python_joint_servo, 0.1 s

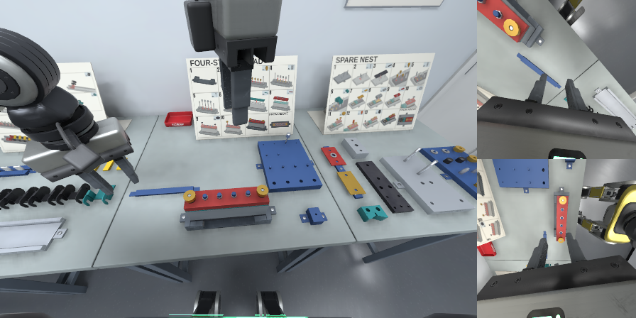R joints 143 11 -110 97 -39 81 -37, 333 6 1187, 0 0 -100, -95 -33 0, 37. L joints 72 66 -56 136 98 -107 -76, 298 237 1043, 0 0 -100, -56 83 0, 37. Torso joints 440. Base. Head 0 48. Camera 119 0 1311, 67 0 -74, 0 -100 0
right.servo_j([2.492, 0.200, -1.913, 1.699, -0.682, 1.421, -0.642])
right.gripper.move(0.037)
left.servo_j([1.259, 1.151, -0.971, 2.380, 1.714, -1.874, -1.331])
left.gripper.move(0.037)
torso.move(0.440)
base.move(0.000, 0.000, 0.000)
head.move(0.001, 0.837)

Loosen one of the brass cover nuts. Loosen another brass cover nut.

right.servo_j([2.567, 0.201, -2.035, 1.781, -0.619, 1.308, -0.243])
left.servo_j([1.387, 1.051, -1.102, 2.371, 1.732, -1.848, -1.666])
torso.move(0.437)
head.move(0.002, 0.836)
